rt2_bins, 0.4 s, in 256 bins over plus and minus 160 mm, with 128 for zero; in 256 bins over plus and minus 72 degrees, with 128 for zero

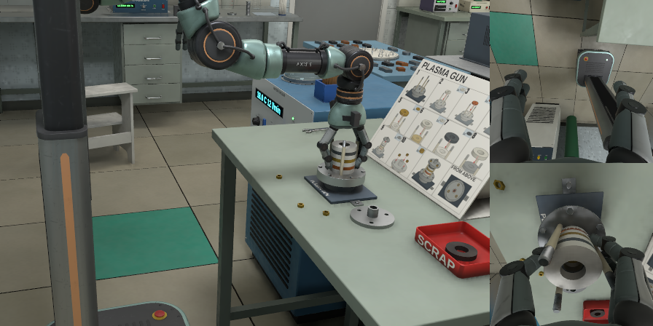R 502 -306 71, 1 0 -100, 100 -1 1, 50, tips 0 -34 145, 12 33 146, -12 33 146. L 276 290 225, 0 0 -100, 0 -100 0, 126, tips 0 75 145, 12 -74 147, -12 -74 147. Base. Camera -148 -1393 554, 32 87 -37, 94 -33 4

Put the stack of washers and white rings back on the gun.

0 128 128 127 128 128 128 137 128 106 133 128 147 131 128 145 131 128 128 128 128 128 128 0 128 128 128 128 128 128 128 128 128 128 128 128
